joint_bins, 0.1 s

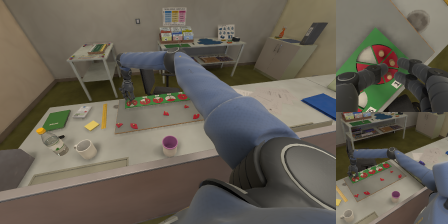R joints 92 22 -108 50 -68 12 102, 1064 -257 61, 15 8 -99, 94 30 16, 14, tips 0 -19 177, 15 19 178, -15 15 177. Torso joints 638. Base. Head -34 42. Camera 129 -51 711, 62 -41 -67, -55 -83 0

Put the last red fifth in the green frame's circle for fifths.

130 130 129 137 126 126 129 26 128 128 128 128 128 128 128 128 128 128 128 128 128 128 128
